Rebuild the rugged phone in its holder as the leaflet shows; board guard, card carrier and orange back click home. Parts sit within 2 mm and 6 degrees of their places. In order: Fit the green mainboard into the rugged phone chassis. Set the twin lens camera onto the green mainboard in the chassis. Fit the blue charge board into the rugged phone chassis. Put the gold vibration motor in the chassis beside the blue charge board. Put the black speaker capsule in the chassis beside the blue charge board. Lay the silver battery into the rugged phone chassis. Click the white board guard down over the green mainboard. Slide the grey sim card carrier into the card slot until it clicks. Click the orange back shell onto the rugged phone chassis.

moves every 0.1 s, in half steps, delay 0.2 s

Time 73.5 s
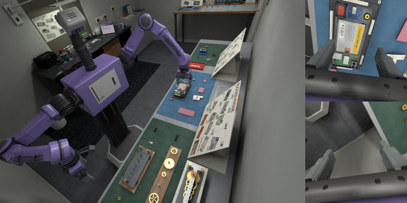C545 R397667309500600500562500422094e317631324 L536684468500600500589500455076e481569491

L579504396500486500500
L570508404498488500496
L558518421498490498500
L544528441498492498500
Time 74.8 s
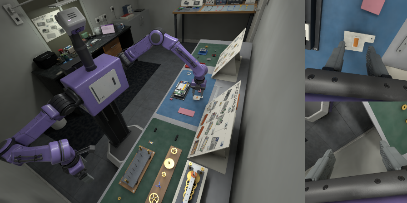C545 R397667309500600500562500422094e317631324 L556691443500600500594500465046e495586471

L500510504500498500500
L500514504
L500514504
L500516504500498500496
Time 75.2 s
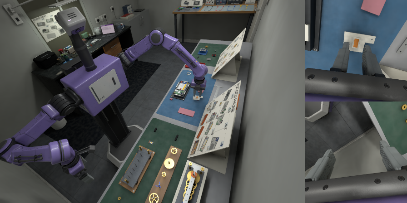C545 R397667309500600500562500422094e317631324 L556692443500600500594500465030e495586471

L500516504
L500516504
L500516502
L500514502
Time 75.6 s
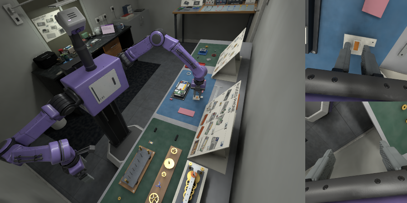C545 R397667309500600500562500422094e317631324 L556694444500600500594500466026e496588471

L500514502
L500514500
L500514500
L500510500
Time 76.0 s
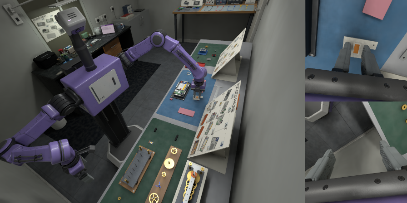C545 R397667309500600500562500422094e317631324 L556696444500600500594500466026e497588471

L500500500
hold
hold
hold
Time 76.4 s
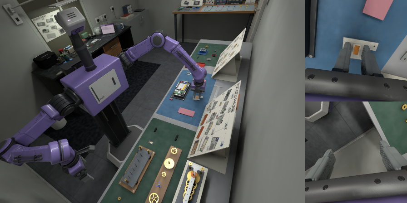C545 R397667309500600500562500422094e317631324 L556697444500600500594500466025e497589471

hold
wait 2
L500500500500500500485
hold
hold
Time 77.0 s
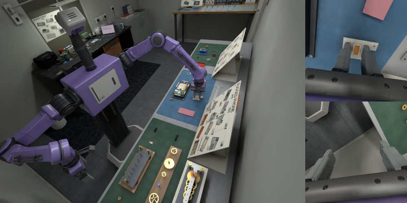C545 R397667309500600500562500422094e317631324 L556697444500600500594500466015e497589471

hold
L500492500500500500495
L500474500500500500504
L490450506
L468428515500504500500
L437424530500508500500
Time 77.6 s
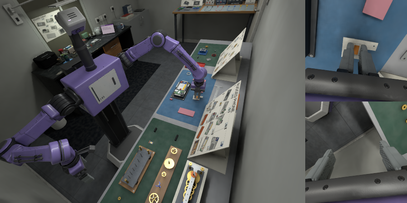C545 R397667309500600500562500422094e317631324 L556695444500600500594500466015e496587472

L401442547500514500500
L376468559500518502500
L370488563502518502500
L379500557502516502500
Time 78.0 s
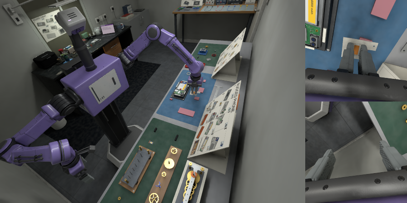C545 R397667309500600500562500422094e317631324 L548686447501600500593499463015e490577476

L397510549502514502500
L419518538500512502500
L447528523
L474530511
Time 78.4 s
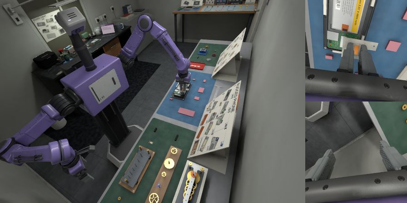C545 R397667309500600500562500422094e317631324 L529684456501600500589500455015e480567483

L490524506
hold
hold
hold
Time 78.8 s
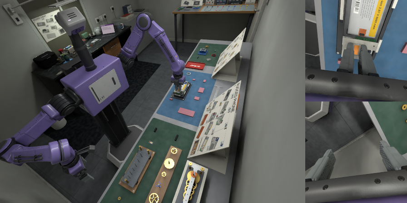C545 R397667309500600500562500422094e317631324 L523689459500600500588500452015e479567485

hold
L500500498
L500502498500498500500
L500504498
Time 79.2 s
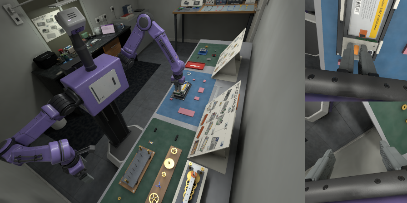C545 R397667309500600500562500422094e317631324 L523689459500600500588500452015e479567485

L500506500
L500508500
L500510500
L500512500
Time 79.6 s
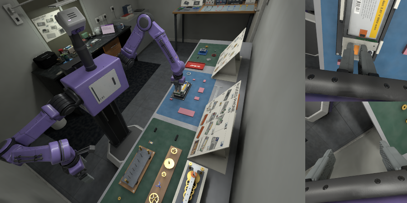C545 R397667309500600500562500422094e317631324 L523690459500600500588500453015e480567484

L500512500
L500512500
L500514500
L500518500
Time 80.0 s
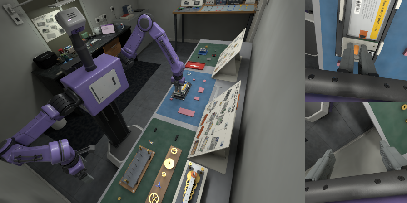C545 R397667309500600500562500422094e317631324 L523691459500600500588500453015e481568484

L500522500
L500524500
L500526500
L500530500
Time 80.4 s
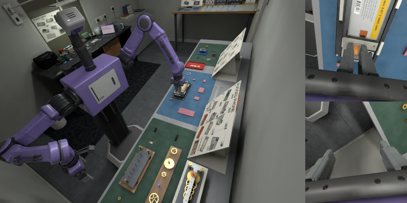C545 R397667309500600500562499422094e317631324 L523691459501600500588499453015e481568483

L502502500
hold
hold
L502504500500500500500
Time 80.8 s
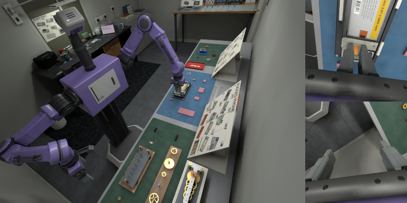C545 R396667309501600500562499422094e317631324 L523691459501600500588499453015e481568483

hold
hold
L502500500
hold
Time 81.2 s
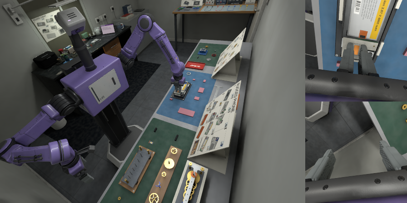C545 R397667309500600500562500422094e317631324 L523691459500600500588500453015e481568483

hold
hold
L500500500
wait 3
L500500500500500500510
L500500500500500500505
hold
hold
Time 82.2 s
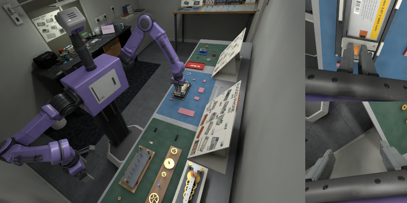C545 R397667309500600500562500422094e317631324 L523691459500600500588500453025e481568483

hold
L500498500
L500494500500500500508
L500484500
L498472502500500500521
L498462502
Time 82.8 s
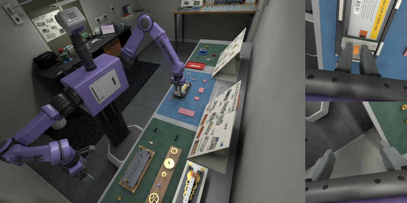C545 R397667309500600500562500422094e317631324 L523691459500600500588500453025e481568483

L498458502
L500468500
hold
hold
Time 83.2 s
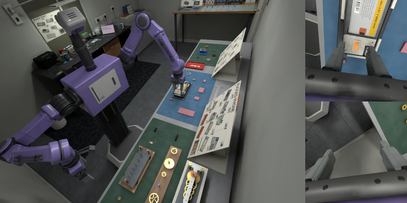C545 R397667309500600500562500422094e317631324 L523686459500600500588500453046e477565485

hold
hold
hold
L486500482500492500500
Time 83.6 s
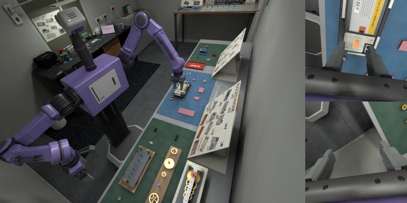C545 R397667309500600500562500422094e317631324 L523684459500600500588500453046e476564486

L473500459500480500500
L454500427500466500500
L439500400500454500497
L425500378500444500500
L415502366500438500500
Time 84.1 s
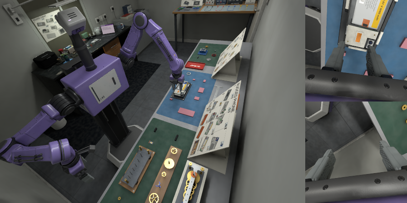C545 R397667309500600499562500422094e317631324 L520684454500600500592500461046e475563481

L412502358500432500500
L408502354498432502500
L406502352498430502500
L406502350498430502497
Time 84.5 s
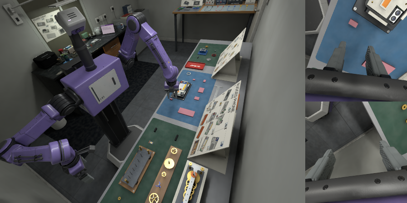C545 R397667309500600500562500422094e317631324 L508684434501600501600499492043e467561464

L404502349498430502500e434520412
L410502358498434500500e456522435
L433500396498452502500e495516472
L462500439e532510505
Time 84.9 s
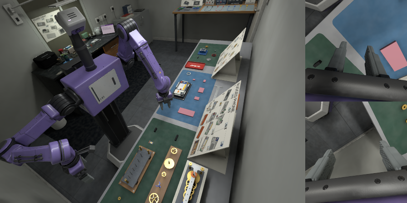C545 R397667309500600500562500422094e317631324 L494684411500600501596499529040e456563447

L485498476498488502500e557504529
Le567504540
Le569508544
L494500488498494500500e563514536
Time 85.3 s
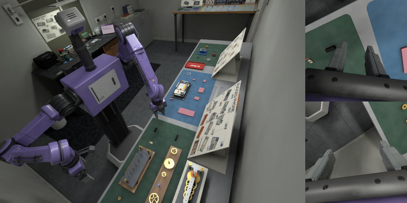C545 R397667309500600500562500422094e317631324 L485684398500600501587500548040e457565444

L471500449500476500500e528520495
L444500407500456498497e485524448
L423500374500442498500e448530415
L417500370500442500500e448536415
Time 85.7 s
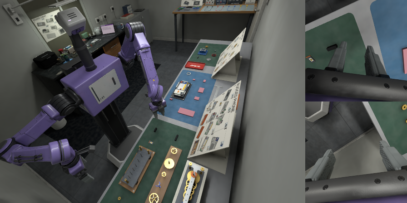C545 R397667309500600500562500422094e317631324 L484684396500600500585500552040e467567449

L436502404500456500500e487534450
Le532530487
Le568528516
Le581530530
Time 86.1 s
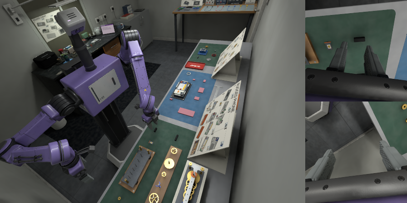C545 R397667309500600500562500422094e317631324 L473684377500600501567499574037e461572437

Le587538534
L500500498498500500500e585546534
L492500484498494500500e566548516
L475504453498478500500e521542479
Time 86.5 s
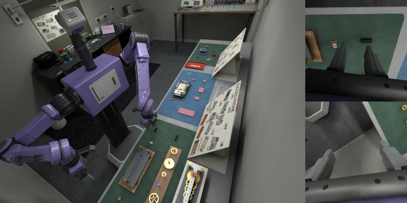C545 R397667309500600500562500422094e317631324 L471684375500600501563499578037e472577440

L460512433500468500500e483538448
L456526429500468500500
L463538443500474500500
L479542465
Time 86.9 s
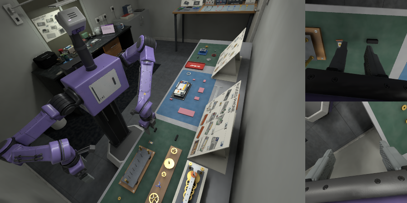C545 R397667310500600499562500422094e317631324 L469685369500600500557500583037e478584439

L490538486
hold
hold
hold
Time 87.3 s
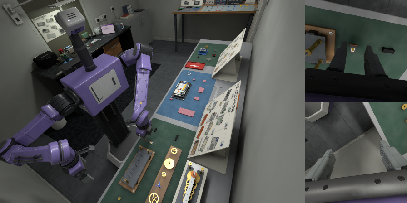C545 R397667309500600500562500422094e317631324 L464691362500600501547500588037e474589431

hold
hold
L502500502
hold
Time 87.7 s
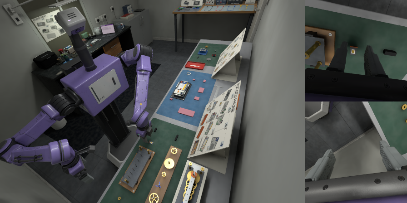C545 R397667309500600500562500422094e317631324 L464692362500600500547500588037e474590431

hold
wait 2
L502502500500500500493
L502506500500498500500
L500510498
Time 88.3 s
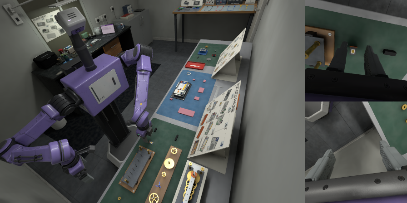C545 R397667309500600500562500422094e317631324 L464692362500600500547500588037e474589431

L500514496500496500500
L500514496500496500500
L500514496500494500500
L500514496500496500497
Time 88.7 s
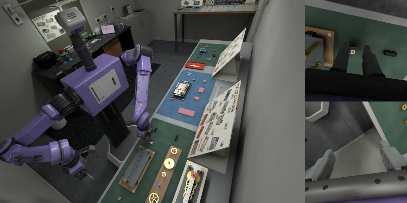C545 R397667309500600500562500422094e317631324 L464694362500600500546500589030e473590430

L500516496500496500500
L500516496
L500516496500496500500
L500514498
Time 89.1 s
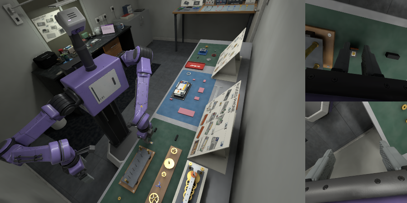C545 R397667309500600500562500422094e317631324 L464696361500600500544500590027e473592429

L500514498
L500514500
L502516500
L502514500
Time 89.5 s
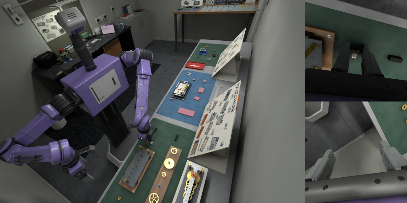C545 R397667309500600500562500422094e317631324 L464698361500600500542500591027e473593428

L500510500
L500500500
hold
hold
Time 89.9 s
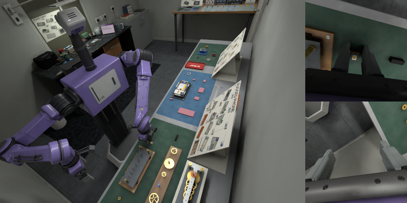C545 R397667309500600500562499422094e317631324 L464700361500600500542500591027e473594427

hold
hold
hold
L500500500500500500484
hold
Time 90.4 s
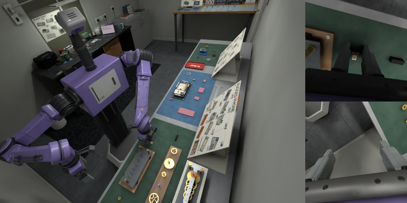C545 R397667309500600500562500422094e317631324 L464700361500600500542500591027e472594427

hold
hold
L500496500
L500478502
L502456504500500500490
